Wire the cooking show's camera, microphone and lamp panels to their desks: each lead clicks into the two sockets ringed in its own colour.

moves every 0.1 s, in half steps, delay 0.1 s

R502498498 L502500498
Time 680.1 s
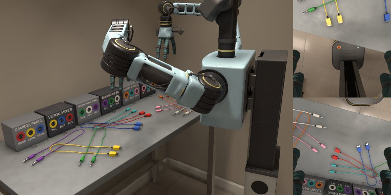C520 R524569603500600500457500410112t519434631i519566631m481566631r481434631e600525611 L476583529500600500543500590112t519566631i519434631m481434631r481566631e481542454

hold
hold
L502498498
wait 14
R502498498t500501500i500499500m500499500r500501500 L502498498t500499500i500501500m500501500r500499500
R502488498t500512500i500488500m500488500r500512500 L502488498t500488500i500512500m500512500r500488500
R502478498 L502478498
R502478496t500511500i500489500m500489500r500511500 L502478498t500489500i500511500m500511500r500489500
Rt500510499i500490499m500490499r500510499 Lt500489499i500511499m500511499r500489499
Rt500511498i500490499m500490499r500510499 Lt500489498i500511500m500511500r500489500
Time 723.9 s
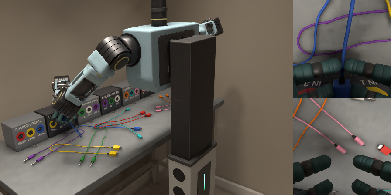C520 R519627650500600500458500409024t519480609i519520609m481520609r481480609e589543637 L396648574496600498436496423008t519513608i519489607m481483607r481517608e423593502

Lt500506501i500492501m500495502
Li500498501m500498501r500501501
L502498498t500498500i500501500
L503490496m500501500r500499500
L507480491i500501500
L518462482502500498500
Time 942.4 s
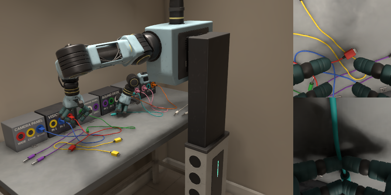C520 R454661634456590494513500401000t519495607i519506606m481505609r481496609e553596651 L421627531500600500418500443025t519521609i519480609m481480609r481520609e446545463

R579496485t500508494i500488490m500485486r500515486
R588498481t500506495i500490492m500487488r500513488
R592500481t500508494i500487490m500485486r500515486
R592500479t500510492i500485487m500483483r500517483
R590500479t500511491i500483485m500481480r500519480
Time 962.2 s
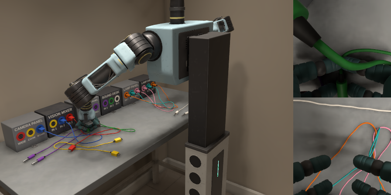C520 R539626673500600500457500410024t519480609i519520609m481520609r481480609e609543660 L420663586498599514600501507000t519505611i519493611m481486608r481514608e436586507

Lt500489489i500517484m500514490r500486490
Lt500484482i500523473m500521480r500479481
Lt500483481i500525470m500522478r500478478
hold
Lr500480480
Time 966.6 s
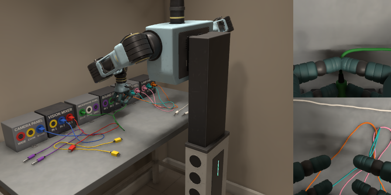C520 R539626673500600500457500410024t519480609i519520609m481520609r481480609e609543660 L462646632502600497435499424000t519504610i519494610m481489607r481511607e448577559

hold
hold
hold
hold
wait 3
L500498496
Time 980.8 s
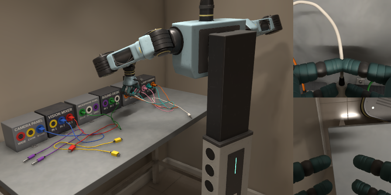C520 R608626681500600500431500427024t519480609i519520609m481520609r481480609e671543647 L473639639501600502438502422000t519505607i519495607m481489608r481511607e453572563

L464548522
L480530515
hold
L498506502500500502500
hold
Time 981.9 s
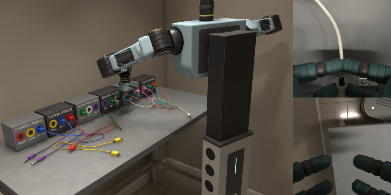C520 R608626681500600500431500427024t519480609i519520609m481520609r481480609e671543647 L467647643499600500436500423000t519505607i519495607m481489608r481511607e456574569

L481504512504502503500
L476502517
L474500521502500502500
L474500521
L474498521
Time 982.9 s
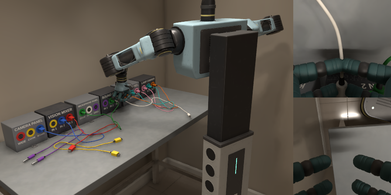C520 R609626680500600500431500427024t519480609i519520609m481520609r481480609e671543647 L460648649497600503435500424000t519505607i519495607m481489608r481511607e458574574

hold
hold
hold
hold
L494500503500500500500
L502498496i500520478m500522478r500479480
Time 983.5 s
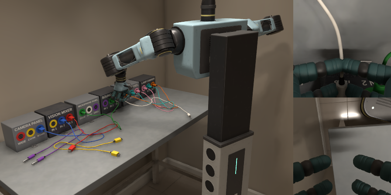C520 R609626680500600500431500427024t519480609i519520609m481520609r481480609e671543647 L459648649497600503435500424000t519505607i519495607m481489608r481511607e458574574

L503498496500500500500t500492492i500513486m500516485r500485487
L502498496t500505499i500498497m500503496r500497497
Lt500514502i500486502m500493501r500508502
L500498498t500516502i500484502m500491501r500509502
Lt500514502i500484502m500491501r500510502
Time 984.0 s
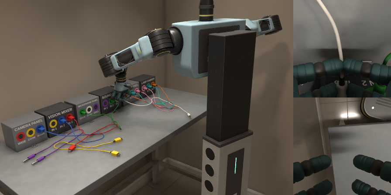C520 R608626681500600500431500427024t519480609i519520609m481520609r481480609e671543647 L459648649496600504435500424001t519509607i519492607m481487608r481513607e457574573

L502498498t500505501i500488502m500494501r500506501
L502492496i500497500m500498500r500502500
L505484491i500501500
L514468484500500498500m500501500r500499500
L529454476498498496500
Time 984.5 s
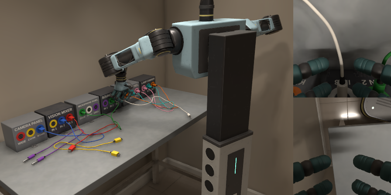C520 R608626681500600500431500427024t519480609i519520609m481520609r481480609e671543647 L459647649496600503435500424027t519521609i519478609m481479609r481521609e457574573

L555446467497486494500
L582448462495470495500e488488485
L615462464495448495500
L639478469498426496500
L658492475498410496500
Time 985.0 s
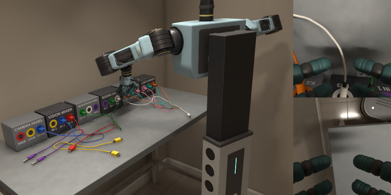C520 R608626681500600500431500427024t519480609i519520609m481520609r481480609e671543647 L471638644499600502446500416025t519520609i519479609m481480609r481520609e455572569

L669498478500400498500
L671502480500396498500
L671502480500394498500
L671504480500392498500e571554552
L671504480502392498500
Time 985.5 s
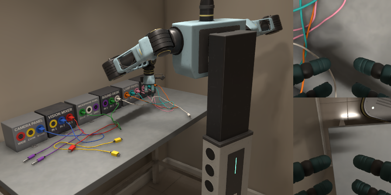C520 R608626681500600500431500427024t519480609i519520609m481520609r481480609e671543647 L504637640499600500510500400025t519520609i519479609m481480609r481520609e462580576

L671504480502392498500
L669502480502392498500
L661502481502398498500
L649500482502406498500
L617500484502426500500
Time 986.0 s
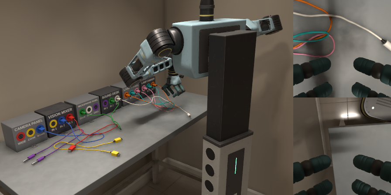C520 R608626681500600500431500427024t519480609i519520609m481520609r481480609e671543647 L538638636499600500575501434025t519520609i519479609m481480609r481520609e482592586

L583500488502446500500
L545500491502470500500
hold
L505500495500496498500
hold
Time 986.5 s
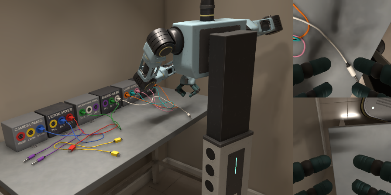C520 R608626681500600500431500427024t519480609i519520609m481520609r481480609e671543647 L555639635499600500594501465025t519520609i519479609m481480609r481520609e496597588

hold
L500498498
L494498499500494500500e494496503
L484498498500480500500
L465498496500462500500
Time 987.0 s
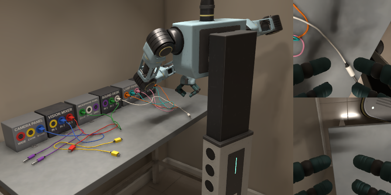C520 R608626681500600500431500427024t519480609i519520609m481520609r481480609e671543647 L555639635500600500594500467025t519520609i519479609m481480609r481520609e496597588

L447498494500440500500
L439498495500432500500
L445500494500436500500
L461500495500454500500
L477500497
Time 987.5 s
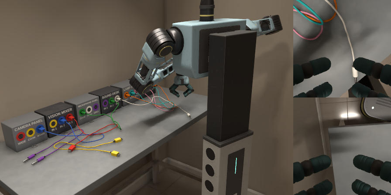C520 R608626681500600500431500427024t519480609i519520609m481520609r481480609e671543647 L545638634500600500600500506025t519520609i519479609m481480609r481520609e492600583

hold
hold
hold
hold
B499500500
B491497500
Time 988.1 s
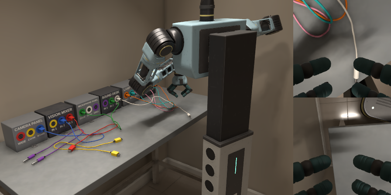C520 R608626681500600500431500427024t519480609i519520609m481520609r481480609e671543647 L544638634500600500599500513025t519520609i519479609m481480609r481520609e491600581

B477493500
B466490500
B465490500
B475492500
hold
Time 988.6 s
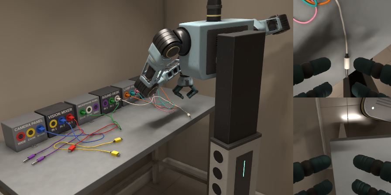C520 R618626673500600500431500427024t519480609i519520609m481520609r481480609e680542639 L553638626500600500599500513025t519520609i519479609m481480609r481520609e500601573

hold
hold
hold
hold
hold
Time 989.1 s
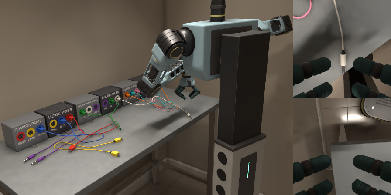C520 R618627673500600499431500427024t519480609i519520609m481520609r481480609e682544638 L553639626501600499599500513025t519520609i519479609m481480609r481520609e502600572

hold
hold
hold
hold
hold
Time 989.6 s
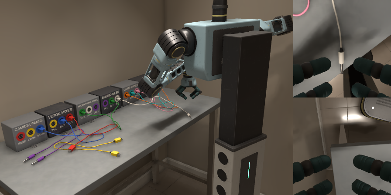C520 R619626672500600500431500427024t519480609i519520609m481520609r481480609e682543638 L555638625500600500599500513025t519520609i519479609m481480609r481520609e502600572

hold
hold
L500514498
L498532498500498500500
L498562496
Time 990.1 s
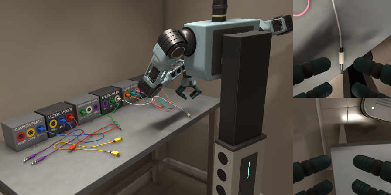C520 R619626671500600500431500427024t519480609i519520609m481520609r481480609e682543638 L555639625500600500599500513025t519520609i519479609m481480609r481520609e502600572

L500582496502496500500
L500594496
L502594496
L500582496
L500566496t500495500i500505500m500505500r500495500e505506493
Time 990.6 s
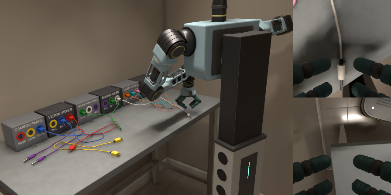C520 R619626671500600500431500427024t519480609i519520609m481520609r481480609e682543638 L555654625500600500599500515025t519520609i519479609m481480609r481520609e503603568

L500544498
L500526498t500495500
L500512498t500495500i500505500m500505500r500495500
Lt500495500i500505500m500505500r500495500
Lt500495500
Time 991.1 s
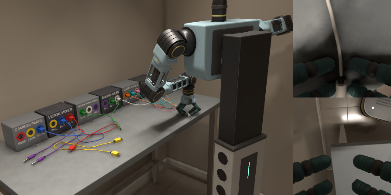C520 R619626672500600500431500427024t519480609i519520609m481520609r481480609e682543638 L555664625500600500599500515014t519515609i519484609m481485609r481515609e504604567

Lt500495500i500505500m500499500r500501500
Lt500495500i500505500
Lt500495500
Lt500495501i500505501
hold
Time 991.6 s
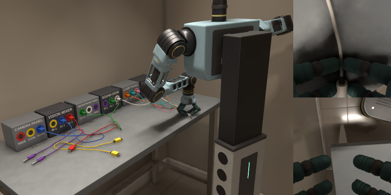C520 R619626672500600500431500427024t519480609i519520609m481520609r481480609e682543638 L555664625500600500599500515000t519507609i519491609m481486608r481514608e504604567

Lt500497498i500505497m500505498r500495498
Lt500491491i500515487m500515489r500485489
Lt500485484i500522477m500522480r500478480
Lt500484484i500522475m500522478r500478478
L498496496t500486486i500520478m500521480r500479480
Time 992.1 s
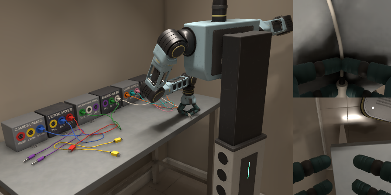C520 R619626672500600500431500427024t519480609i519520609m481520609r481480609e682543638 L555664625500600501599500515000t519505608i519494608m481489607r481512607e504604567

L498488496
L496472497
L494452497500504500500
L481430492500512500500
L458414487500524500500
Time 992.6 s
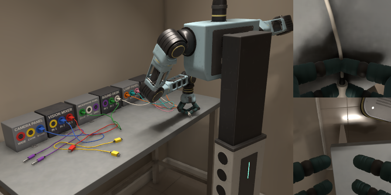C520 R619626672500600500431500427024t519480609i519520609m481520609r481480609e682543638 L554660624500600501599500514000t519504607i519494607m481489606r481511607e503604567

L429408480500540500500
L404408473500558500500e408456485
L379420468498572502500
L363440464498582502500
L352462461498588502500
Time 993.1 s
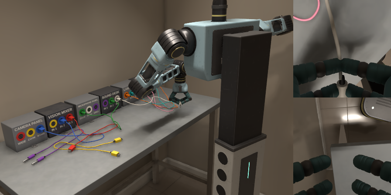C520 R619626672500600500431499427024t519480609i519520609m481520609r481480609e682543638 L541643621500600501599500485000t519504607i519494607m481490606r481511607e489598564

L344480460498594500500
L340490459498596500500
L338496457498598500500
L338498457500596502500
L338500457500598502500
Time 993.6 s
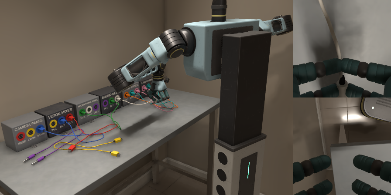C520 R619626671500600500431499427024t519480609i519520609m481520609r481480609e682543638 L510638613500600500570500429000t519504607i519494607m481490606r481511607e469584548

L338500459500598502500
L338500459500598502500
L338498459500598500500
L338498459500598500500
L340498459500598502500
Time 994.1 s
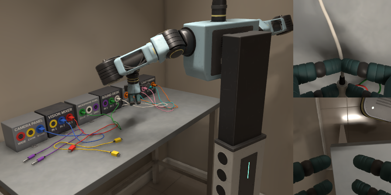C520 R619626671500600500431500427024t519480609i519520609m481520609r481480609e682543638 L477639605501600501510501401000t519504607i519494607m481490606r481511607e461571531

L342500458500596502500e492462471
L351506465500588502500
L364514478500576502500
L388528493500556502500
L415540510500536502500
